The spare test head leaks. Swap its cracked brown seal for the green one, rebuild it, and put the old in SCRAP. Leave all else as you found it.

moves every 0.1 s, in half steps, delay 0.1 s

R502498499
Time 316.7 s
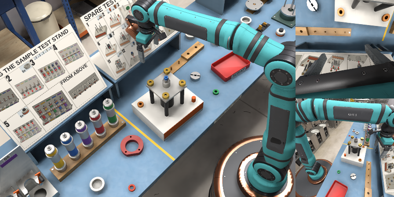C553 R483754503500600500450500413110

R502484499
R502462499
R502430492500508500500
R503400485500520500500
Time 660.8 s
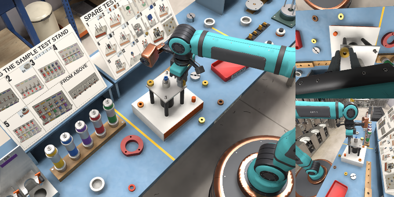C553 R516753457500600500436500423024

R501498498500650500500
R501498498500648500500
R502498499500648500500
R502498498500648500500
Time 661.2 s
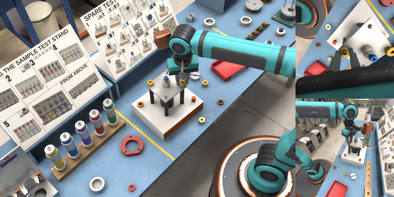C553 R516753457500600500400500497024

R502498500500648500500
R502498499500648500500
R502498499500648500500
R501498499499644499500
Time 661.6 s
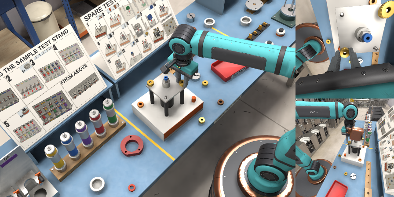C553 R516753457500600500430500571024

R501498498498618499500
R501498498498584499500
R502498498500546500500
hold
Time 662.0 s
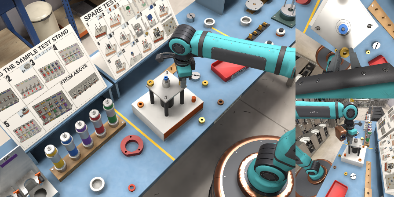C553 R516753457500600500492500600024

hold
hold
hold
R502498500500500500515
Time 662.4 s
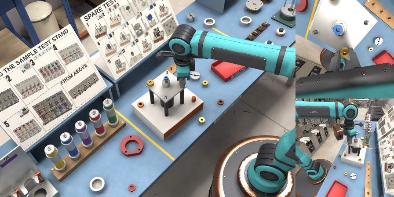C553 R516753457500600500501500600024

R502498500500500500509
hold
hold
R500498498500494500500
R500498498500454500500
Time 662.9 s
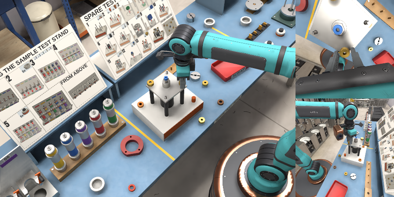C553 R516753457500600500501500600033

R502498498500410500500
R502498498500374500500
R502498498500358500500
R503498499500352500500
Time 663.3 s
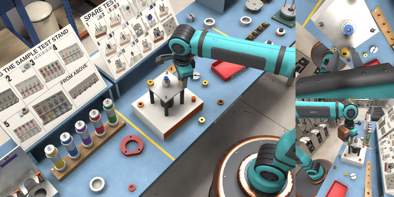C553 R516753457500600500464500593033

R503498499500350500500
R503498500501352501500
R502498499501352502500
R502498499501352502500
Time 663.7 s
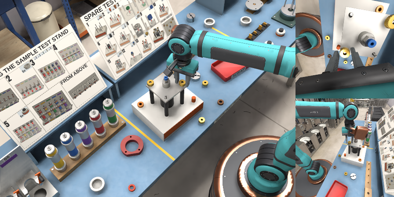C553 R516753457501600500407501536033

R502498500500352502500
R502498500500352502500
R502498501499352502500
R501498498500350500500
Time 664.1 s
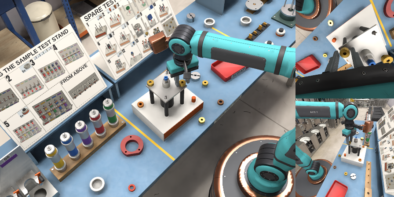C553 R516753457500600500410500456033

R501498498500350500500
R502498499500350500500
R502498499498352501500
R502498499498352501500
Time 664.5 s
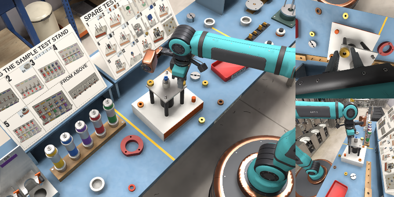C553 R516753457500600501473501404033

R502498500498352500500
R502498500500352500500
R503498499500352500500
R501498498501352498500
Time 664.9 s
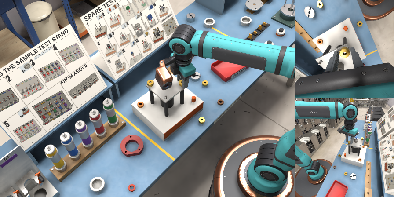C553 R516753457499600500553500415033

R501498499500352497500
R500498500501352497500
R502498499499352498500
R502498500500350500500
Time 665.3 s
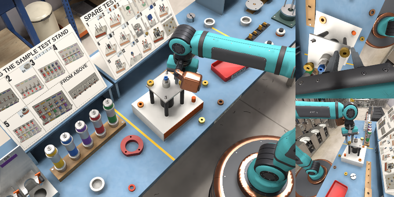C553 R516753457500600500598500482033

R502498498500358500500
R502498499500388500500
R503498499501428498500
R503498500501464498500
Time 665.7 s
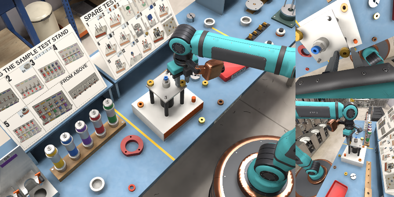C553 R516753457499600500582501557033

hold
hold
R501498499500500500467
hold
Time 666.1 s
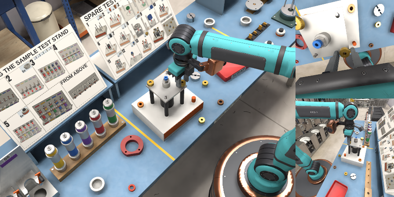C553 R516753457500600500572500570033

hold
hold
R500498500500508500500
R500498500500546500500
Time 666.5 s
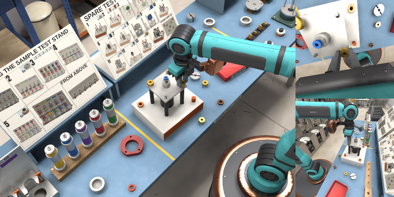C553 R516753457500600500572500569024

R500498500500590500500
R500498500500626500500
R500498500500642500500
R500498500500648500500
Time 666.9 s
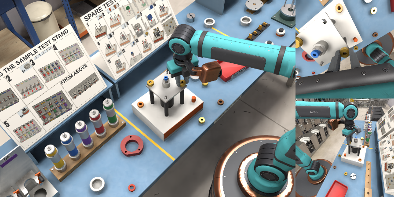C553 R516753457500600500596500528024

R502498500500650500500
R502498500500650500500
R502498500500650500500
R502498499500650500500
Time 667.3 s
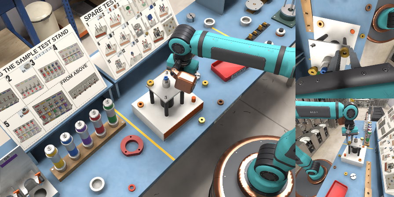C553 R516753457500600500586500448024

R502498499500650500500
R503498500500650500500
R503498499500648500500
R502498499500648500500
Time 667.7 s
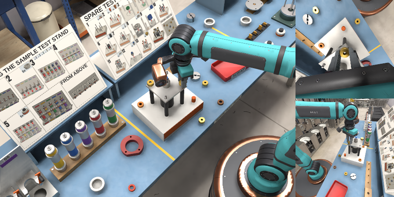C553 R516753457500600500518500402024

R502498498500648500500
R502498500500648500500
R502498499500648500500
R502498499500648500500
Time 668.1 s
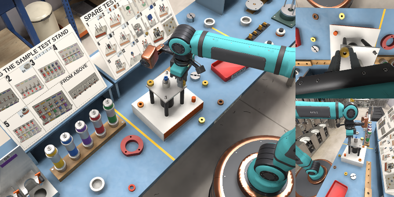C553 R516753457500600500440500420024

R501498499500650500500
R501498498500650500500
R501498498500650500500
R502498498500648500500
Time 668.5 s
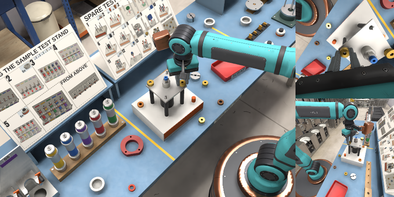C553 R516753458500600500400500491024

R502498498500648500500
R502498498500648500500
R501498497500648500500
R502498499500648500500
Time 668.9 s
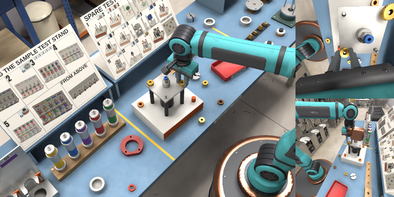C553 R516753457500600500427500568024

R501498499500644500500
R501498498500618500500
R501498498500584500500
R500498498500546500500
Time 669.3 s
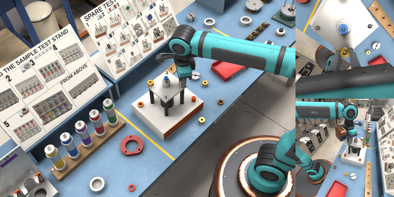C553 R516753457500600500493500600024

hold
hold
hold
hold
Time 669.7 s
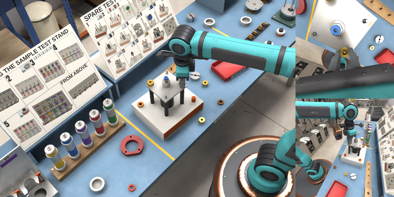C553 R516753457500600500507500600024

R500498500500500500514
R500498500500500500509
hold
hold
R502498498500492500500
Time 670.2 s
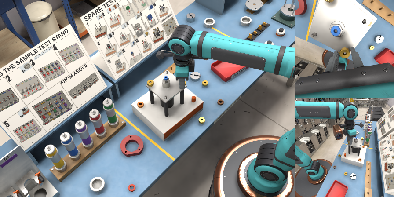C553 R516753457500600500507500600033

R502498498500454500500
R502498498500408500500
R502498500500372500500
R502498500500356500500
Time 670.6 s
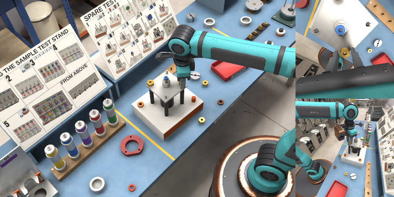C553 R516753457500600500487500599033

R503498499499352502500
R503498499499352502500
R501498499500352503500
R502498499501352502500
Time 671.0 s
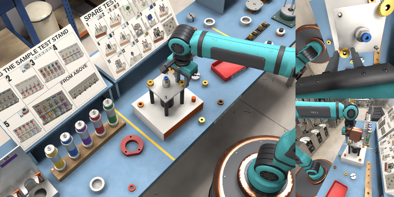C553 R516753457500600499419501559033

R502498499501352502500
R502498500500352502500
R502498500500352502500
R502498498500352502500
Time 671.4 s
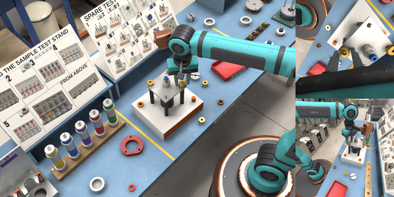C553 R516753457500600500402500480033

R503498499500352500500
R503498500500350500500
R501498499500350500500
R502498499498350501500
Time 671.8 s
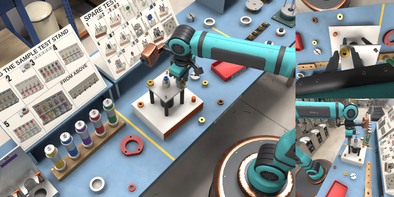C553 R516753457500600500449500414033

R502498499498352501500
R502498500498352500500
R502498500500352500500
R503498499500352500500
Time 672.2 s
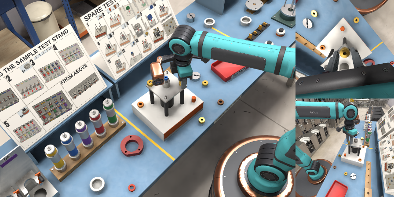C553 R516753457500600500530500404033

R501498498500352500500
R501498498498356499500
R502498499499384498500
R502498499499418498500
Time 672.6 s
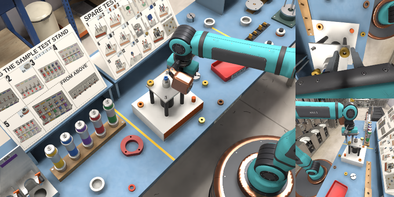C553 R516753457499600500590501457033

R502498499500454500500
hold
hold
R502498500500500500467
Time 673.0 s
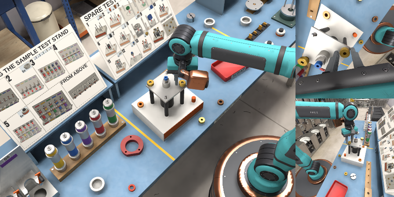C553 R516753457500600500600500493033

hold
hold
hold
R502498500500508500500
